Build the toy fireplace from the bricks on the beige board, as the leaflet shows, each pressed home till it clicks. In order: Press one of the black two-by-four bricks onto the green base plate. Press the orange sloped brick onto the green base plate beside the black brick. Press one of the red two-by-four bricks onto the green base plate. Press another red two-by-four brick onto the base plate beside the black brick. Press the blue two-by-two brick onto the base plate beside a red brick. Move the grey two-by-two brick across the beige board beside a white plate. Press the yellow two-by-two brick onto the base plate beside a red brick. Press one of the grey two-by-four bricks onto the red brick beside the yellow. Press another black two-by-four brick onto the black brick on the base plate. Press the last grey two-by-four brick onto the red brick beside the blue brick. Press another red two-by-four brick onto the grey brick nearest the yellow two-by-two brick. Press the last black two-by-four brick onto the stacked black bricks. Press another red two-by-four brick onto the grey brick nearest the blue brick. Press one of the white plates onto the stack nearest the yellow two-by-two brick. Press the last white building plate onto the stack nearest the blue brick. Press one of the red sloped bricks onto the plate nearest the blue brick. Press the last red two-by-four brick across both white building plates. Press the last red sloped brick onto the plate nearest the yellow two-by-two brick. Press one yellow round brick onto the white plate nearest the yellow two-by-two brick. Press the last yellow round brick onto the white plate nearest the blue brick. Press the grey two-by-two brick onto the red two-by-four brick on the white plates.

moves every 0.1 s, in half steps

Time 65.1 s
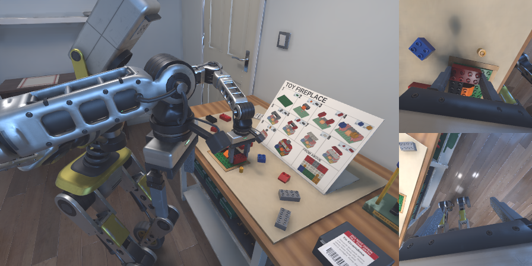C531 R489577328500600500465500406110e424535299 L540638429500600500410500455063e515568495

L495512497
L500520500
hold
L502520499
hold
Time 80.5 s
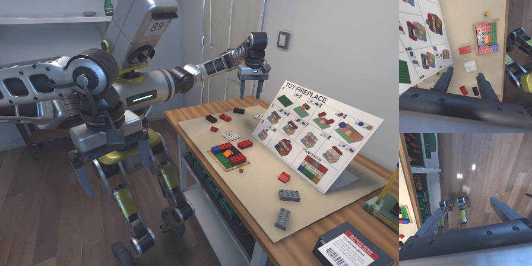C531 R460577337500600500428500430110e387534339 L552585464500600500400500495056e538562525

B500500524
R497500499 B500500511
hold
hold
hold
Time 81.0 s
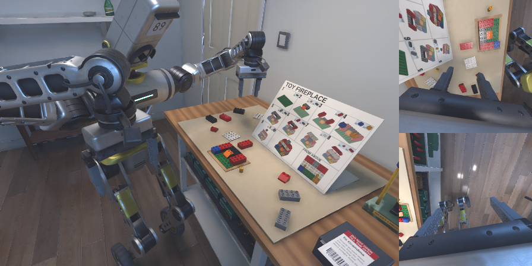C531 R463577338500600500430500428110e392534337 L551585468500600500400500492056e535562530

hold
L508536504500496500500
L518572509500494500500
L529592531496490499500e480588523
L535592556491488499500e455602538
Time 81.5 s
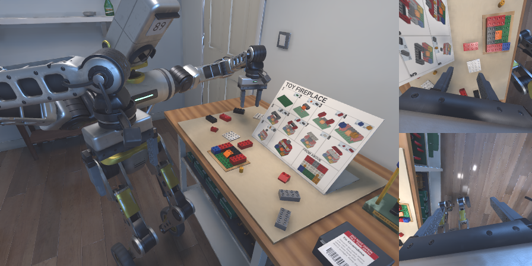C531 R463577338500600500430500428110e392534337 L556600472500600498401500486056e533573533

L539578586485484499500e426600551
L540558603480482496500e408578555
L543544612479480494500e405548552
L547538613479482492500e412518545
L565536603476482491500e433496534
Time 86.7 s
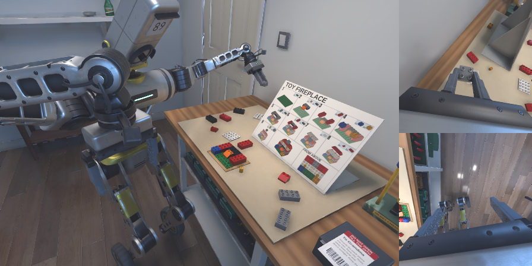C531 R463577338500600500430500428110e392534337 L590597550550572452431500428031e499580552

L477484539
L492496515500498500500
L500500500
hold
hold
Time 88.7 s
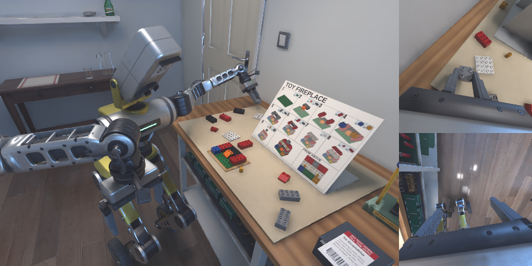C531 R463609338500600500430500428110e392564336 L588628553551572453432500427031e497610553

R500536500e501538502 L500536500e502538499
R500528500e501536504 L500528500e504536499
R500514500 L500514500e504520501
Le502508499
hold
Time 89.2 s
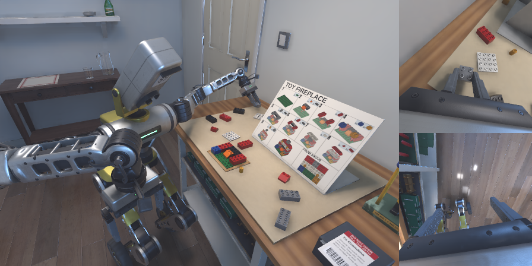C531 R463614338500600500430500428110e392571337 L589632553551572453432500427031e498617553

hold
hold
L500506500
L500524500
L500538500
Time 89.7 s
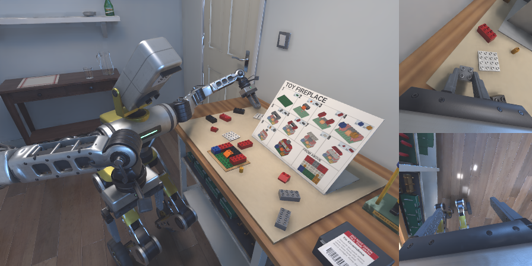C531 R463614338500600500430500428110e392571337 L589636553551572453432500427031e497618553

L500532500
L500516500500500500515
L498506501
hold
hold
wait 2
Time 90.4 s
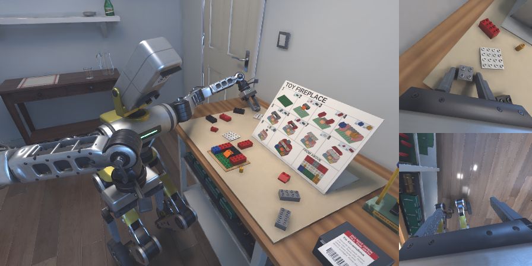C531 R463614338500600500430500428110e392571337 L588639553551572453432500427046e496619553

L502476499
L505452496500502500504
L523448474499508496500
L543462446494512494500
L560478420491514492500
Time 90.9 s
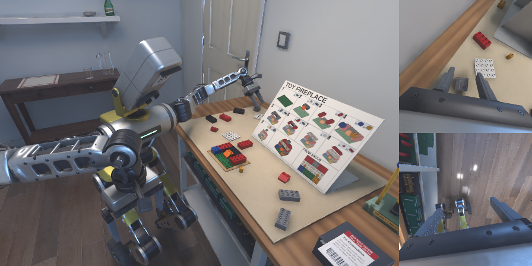C531 R463614338500600500430500428110e392571337 L593630548550570449428500430050e502615551

L568490400491516492500e556502478
L570498387491516490500e555506476
L570500385489516491500e552500473
L570502385489514491500e560490470
L572502384489514491500
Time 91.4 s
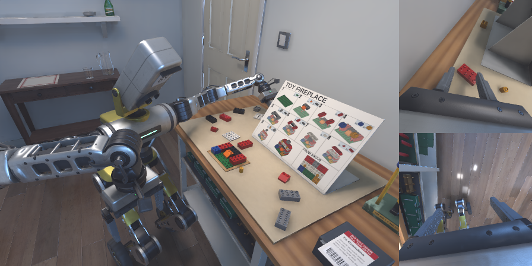C531 R463614338500600500430500428110e392571337 L612629518546561435419500442050e517614545

L570504387489516491500
L568502385487516492500
L565504384487512494500
L565506384489510493500
L561508383489506493500
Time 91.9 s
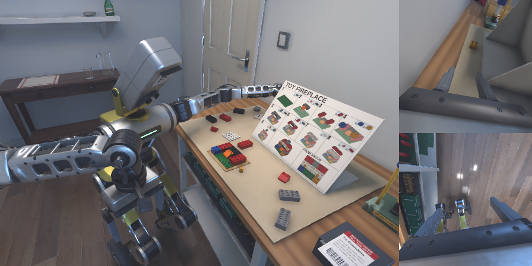C531 R463614338500600500430500428110e392571337 L630629487541550424412500453050e536607530

L556510381489502493500
L548512388490498495500
L541514398492498496500
L527516420
L514518441
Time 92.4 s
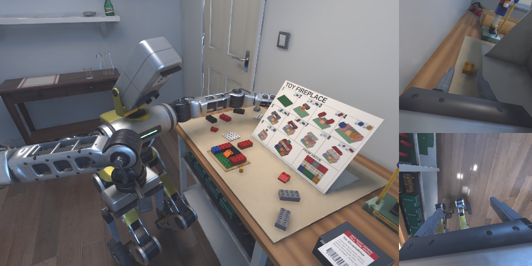C531 R463614338500600500430500428110e392571337 L642633459542543420411500454050e547606512

L508512468
L503508484
hold
L499500498
hold
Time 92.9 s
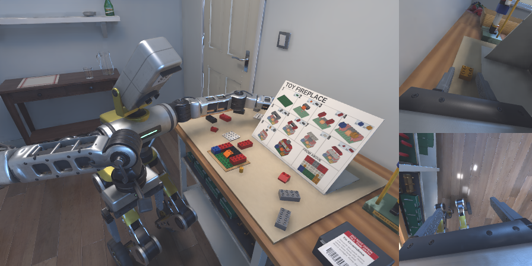C531 R463614338500600500430500428110e392571337 L643634454542543420412500453050e548606509

hold
L503512489
L503524478
L503524478
L503512489
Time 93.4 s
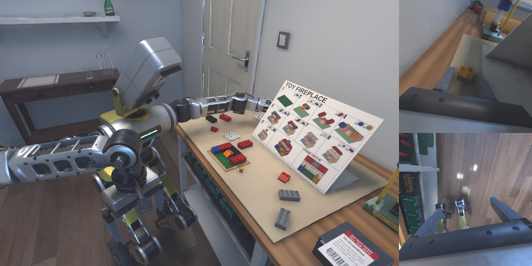C531 R463614338500600500430500428110e392571337 L643638450542543420412500453050e549608507

L501504496
L500502500
L500500500499500498468
L500500500
L500500500500500500500
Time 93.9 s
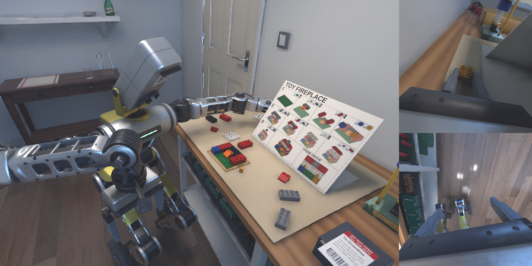C531 R463614338500600500430500428110e392571337 L643638450543542420412500453031e549608507

hold
hold
hold
L502488508
L502472518
L497464541
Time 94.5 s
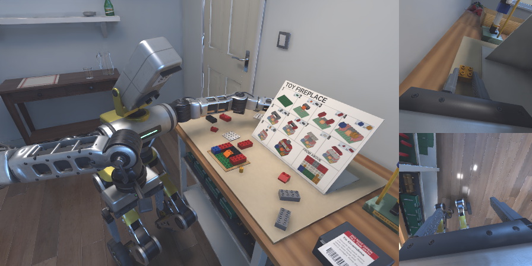C531 R463614338500600500430500428110e392571337 L644635453542543420412500453031e549607507

L487468565e481484540
L470472590e469486567
L455474607
L445480615
L440482612498504501500
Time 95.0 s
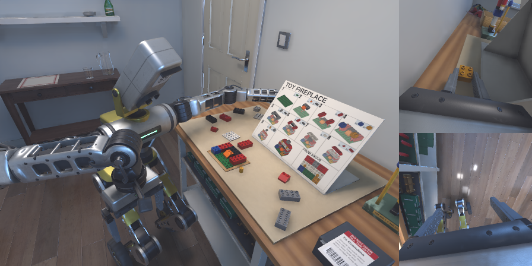C531 R463614338500600500430500428110e392571337 L633628479543542420412500453031e539606525

L432484608
L424484603500504500500
L409486588500508500500
L393490571501514502500
L379492548501520502500e423534548
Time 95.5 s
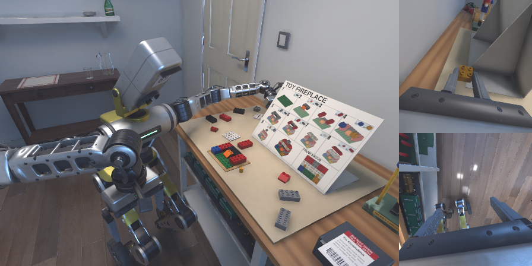C531 R463614338500600500430500428110e392571337 L609625503536542417408500460031e520614543

L369494530500526500500e421534540
L365498512500530500500e420534532
L361502501500530500500e425530527
L365510493500532500500e425526520
L374518486500534500500e433522513
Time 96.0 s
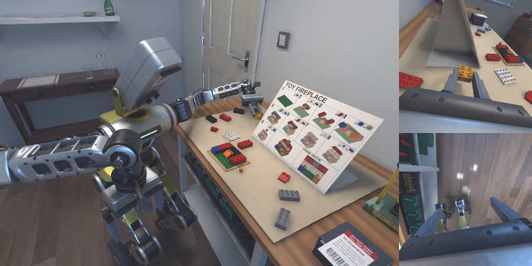C531 R463614338500600500430500428110e392571337 L577626505517542411402501481031e498623552

L401528480501532502500e453524505
L431534476501526502500e475514502
L465524484498516501500e487508500
hold
L498500501500502500500
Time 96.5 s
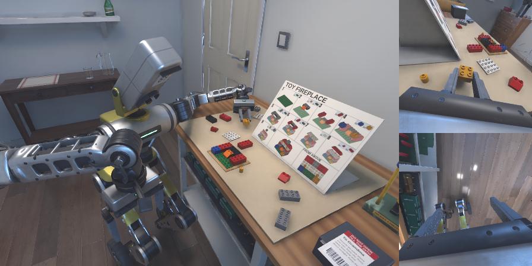C531 R463614338500600500430500428110e392571337 L561632501500542409400500500031e491627552

L500500500
hold
Le497484505
Le494470508
Le492462509
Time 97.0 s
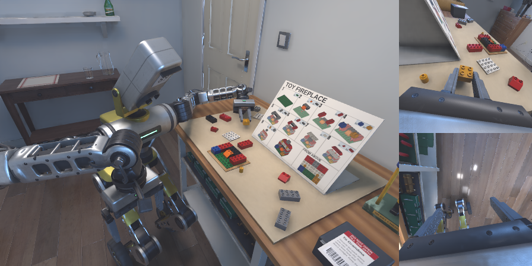C531 R463614338500600500430500428110e392571337 L561632500500542409400500500031e490623553

Le494460508
hold
hold
hold
hold
L500522500
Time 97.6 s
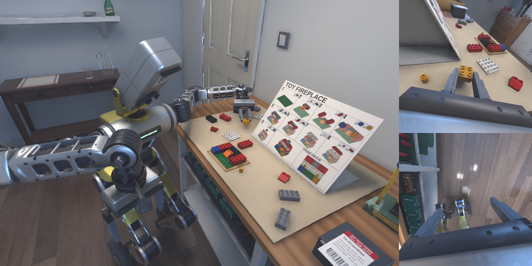C531 R463614338500600500430500428110e392571337 L561632500500542409400500500031e489618554

L499542498
L500536500
L500518500502500499515
L500506500
hold
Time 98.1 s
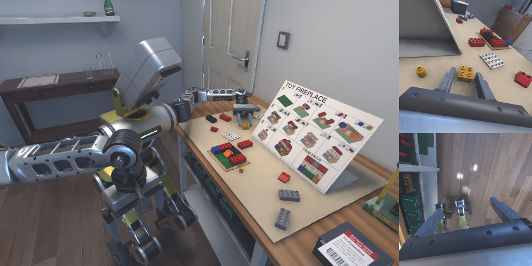C531 R463614338500600500430500428110e392571337 L561638500500542409400500500046e489620554

hold
L500500500504500501500
L501502497523500501500
L501500496546500500500
L499500496565500500500
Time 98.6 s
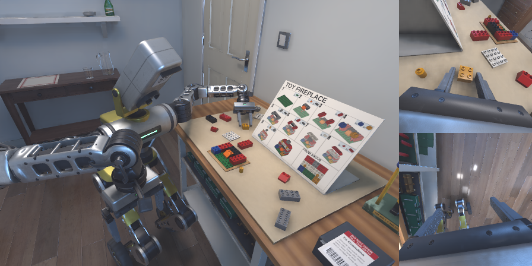C531 R463614338500600500430500428110e392571337 L561639500500562422400500500046e490614555

L499500498578500500500
L502500499584500500500
L500500500584502500500e558446483
L500500500575500499500
L502500499565500498500
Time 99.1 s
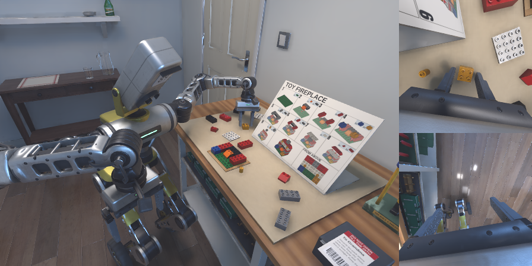C531 R463614338500600500430500428110e392571337 L561639500500599484400500500046e502598551

L500500500544500500500
L500500500523500501500
hold
L500500500502500499500
hold
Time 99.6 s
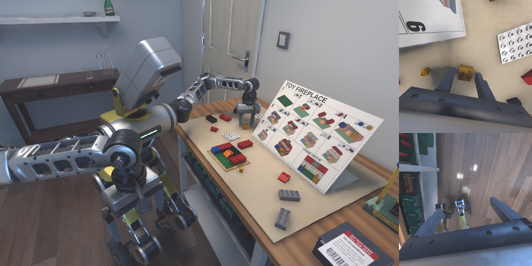C531 R463614338500600500430500428110e392571337 L561638500500600500400500500046e509596548

hold
L501502502
L499506503
L499508503
L500508500
L500506500
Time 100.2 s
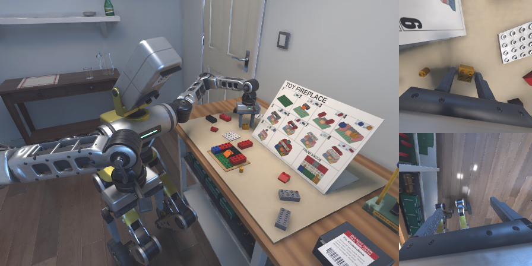C531 R463614338500600500430500428110e392571337 L561640500500600500400500500046e508596549

hold
hold
L500500500500500500472
hold
hold
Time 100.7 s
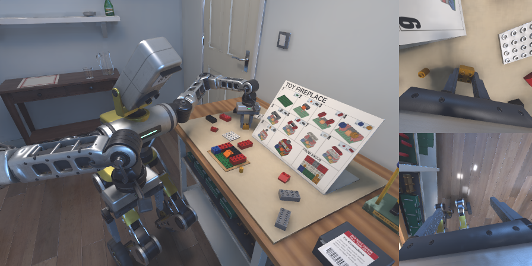C531 R463614338500600500430500428110e392571337 L561640500500600500400500500031e508596549

hold
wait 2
R500498500 L500496500
R500488500e500488500 L500488500e502490499
R500474500e500474500 L500474500e502474499
R500462500e500462500 L500462500e502462499
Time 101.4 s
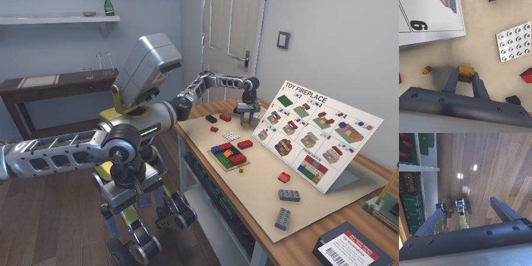C531 R463610338500600500430500428110e392569337 L561636500500600500400500500031e508593549

R500452500e500456500 L500452500e502458499
R500446500e503452501 L500446500e502456499
R500450500e501454502 L500450500e502454499
R500456500e500458500 L500456500e502456499
R500458500e500458500 L500458500e502458499
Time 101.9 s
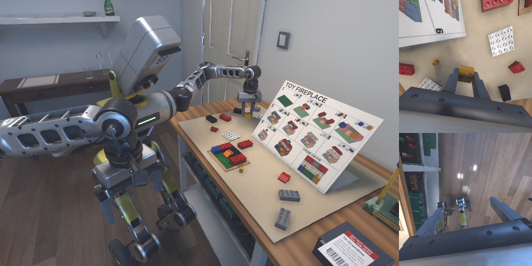C531 R463597338500600500430500428110e392556337 L561623500500600500400500500031e509582548

R499460498e500458500 L500460500e502458499
R500460500e500458500 L500460500e500458500
R500458500e500458500 L500458500e502456499
R500456500e500458500 L500456500e502456499
R500458500e500458500 L500458500e500458500
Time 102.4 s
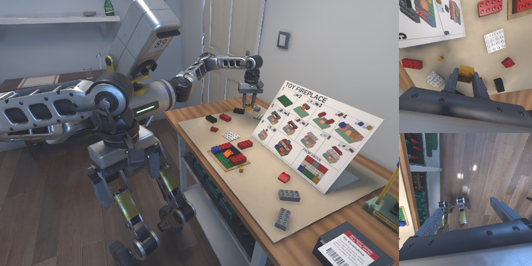C531 R463585338500600500430500428110e392545337 L561611500500600500400500500031e509570548

R500460500e500458500 L500458500e500458500
R500460500e500458500 L500460500e500458500
R500466500e499460498 L500468500e500458500
R500480500e499472498 L500480500e498468501
hold
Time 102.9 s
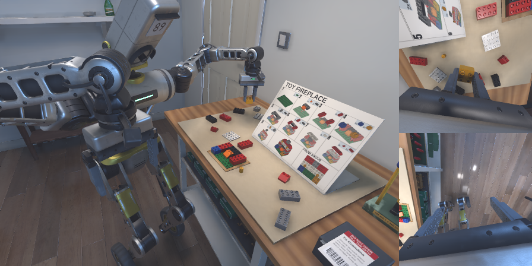C531 R463577338500600500430500428110e392535337 L561603500500600500400500500031e508559549

hold
hold
hold
R500498500
L497502490500504500500
L483506461500516500500
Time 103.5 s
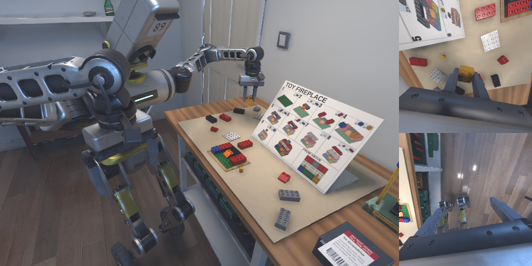C531 R463577338500600500430500428110e392535337 L560604498500600500400500503031e509559548

L471512430500528500500
L460522404501540502500
L453532389501546502500
L452536383500548500500
L451536381498550501500
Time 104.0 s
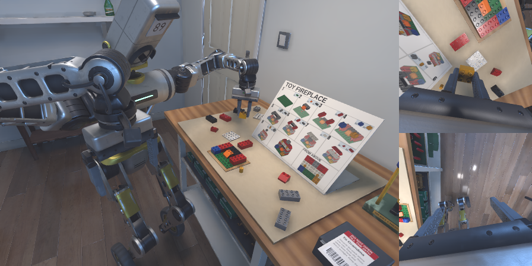C531 R463577338500600500430500428110e392535337 L549611471500600501409500541031e524564540

L452538383498550501500
L452540383498548501500
L452540383498548501500e579556386
L452542385500548500500
L453544387500546500500
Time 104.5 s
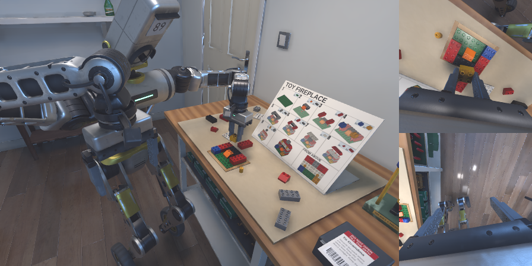C531 R463577338500600500430500428110e392534337 L536622439500600501436499577031e546579512

L455546395498542501500
L465542417498534501500
L476536445498524501500
L489522474498512501500
L498510492
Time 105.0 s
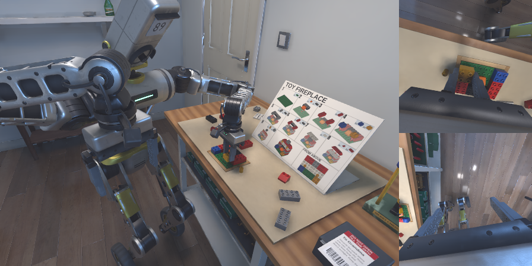C531 R463577338500600500430500428110e392535337 L529631423500600500456500590031e551589491

hold
hold
L499518503
L499534503
L501534504
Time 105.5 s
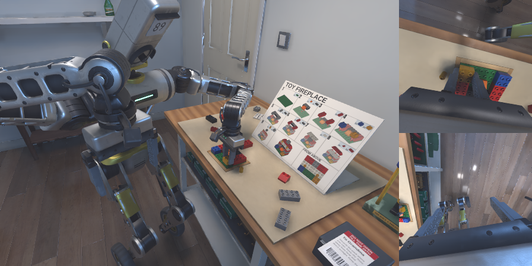C531 R463577338500600500430500428110e392535337 L529636424500600500455500589031e550590492

L504522505
L506512498
L503506491
L499504498
L496504508499502498500
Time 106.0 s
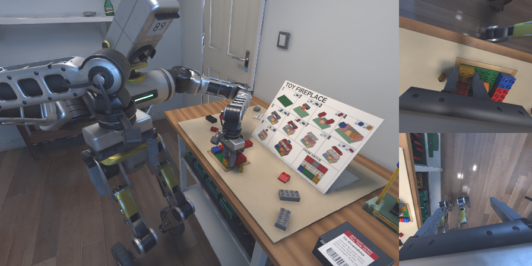C531 R463577338500600500430500428110e392535337 L529638424500600500455500589031e550591492

L496512506
L498520501
L497520499
hold
L497516499501500502500
hold
L497514499
L498508501
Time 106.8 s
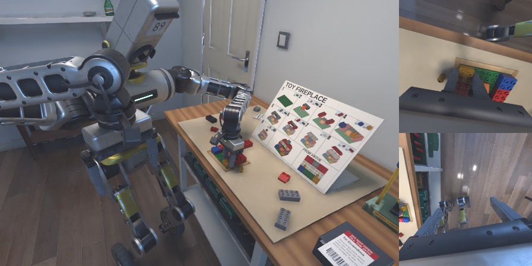C531 R463577338500600500430500428110e392535337 L529639424501600500456500590031e550592492

L500502500501500502510
hold
hold
L498498501
hold
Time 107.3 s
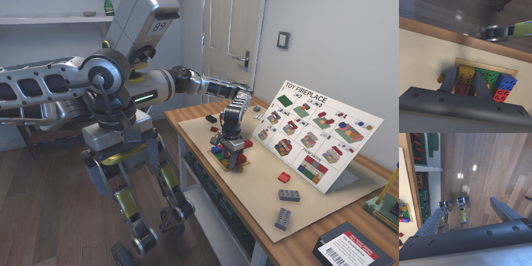C531 R463577338500600500430500428110e392535337 L529639424500600500456500590041e550592492

hold
hold
Le504486501
Le508468499
Le510458499
Le509460501
